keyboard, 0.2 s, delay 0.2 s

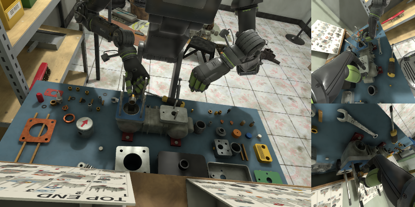R 14 520 485, 1 4 -100, 64 76 4, 6, tips 16 32 125, 15 61 126, 7 45 65, -10 42 58, -21 41 53. L 235 479 519, 0 100 0, 96 0 30, 1, tips 15 -35 125, 16 -58 125, 7 -43 74, -10 -40 66, -21 -39 60. Base. Camera 662, 13 74 66, 98 -18 0

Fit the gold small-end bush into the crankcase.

R> w2 x6 index -1 1 0 middle 0 0 1 ring 0 -1 1
